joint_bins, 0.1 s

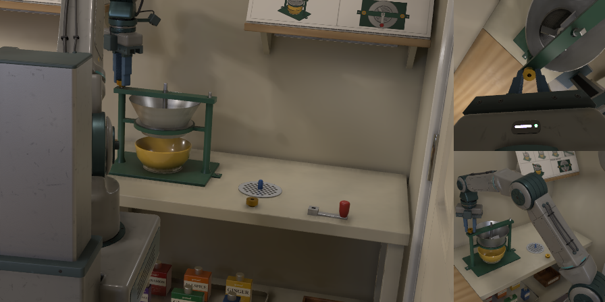R joints -15 37 -15 73 10 70 44, 658 58 1043, 1 0 -100, -71 -71 -1, 25. Torso joints 513. Camera -1149 -337 1468, 95 7 -31, 9 -99 6

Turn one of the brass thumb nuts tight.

126 129 123 127 131 129 150 0 128
